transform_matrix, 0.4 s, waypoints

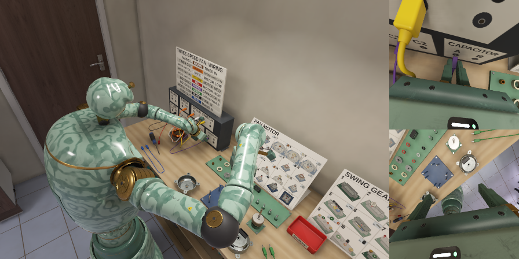R 401 -401 311, 0 1 -100, -47 -88 -1, 110. L 663 75 57, 65 -1 -76, 0 -100 1, 11. Base. Camera -72 -697 932, 51 61 -60, 79 -62 4
right matrix: 0.880 -0.475 0.000 0.401 -0.475 -0.880 0.008 -0.401 -0.004 -0.007 -1.000 0.311; gripper: 0.110
left matrix: 0.764 -0.003 0.645 0.663 0.005 -1.000 -0.010 0.075 0.645 0.011 -0.764 0.057; gripper: 0.011
base: 0.000 0.000 0.000

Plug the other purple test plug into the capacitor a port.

right matrix: 0.880 -0.475 -0.001 0.401 -0.475 -0.880 0.008 -0.402 -0.005 -0.007 -1.000 0.311
left matrix: 0.762 -0.003 0.648 0.676 0.005 -1.000 -0.010 0.076 0.648 0.011 -0.761 0.055; gripper: 0.000
